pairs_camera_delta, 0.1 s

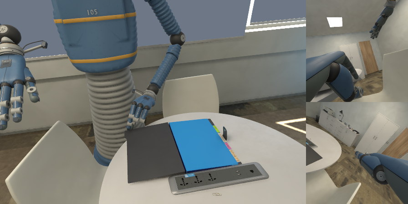R -492 30 723, 10 90 42, 27 38 -88, 46, tips 92 165 119, 47 229 154, 8 245 163, -31 231 155. L -126 137 1014, -35 92 -18, 1 19 98, 20, tips 27 -43 198, 28 -107 200, 11 -70 119, -18 -64 107. Camera 1388, -7 -85 -51

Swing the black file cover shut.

R: position x=+1 y=+1 z=+1 grip=-1 thumb thumb_x=+0 thumb_y=+0 thumb_z=+0 | L: position x=+0 y=+0 z=+0 grip=+1 thumb thumb_x=+0 thumb_y=+0 thumb_z=+0 index index_x=+0 index_y=+0 index_z=+0 middle middle_x=+0 middle_y=+0 middle_z=+0 ring ring_x=+0 ring_y=+0 ring_z=+0
